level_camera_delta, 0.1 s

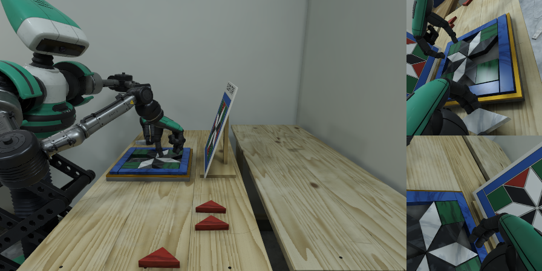R -115 290 824, 0 100 -1, 75 1 66, 44, tips 15 18 124, 24 77 125, 7 76 125, -10 40 62, -22 40 56. L -227 310 1026, -1 100 1, -47 -1 88, 33, tips 15 -23 124, 24 -70 125, 7 -71 125, -10 -41 57, -22 -41 52. Base. Camera 1155, 0 27 96, 100 0 0

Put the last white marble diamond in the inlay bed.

R516489465500516500512t500492500i500507500m500507500r500500502l501499503 L502473471501511502485t501486497i499507499m500507498r500500500l500499498 B500500500
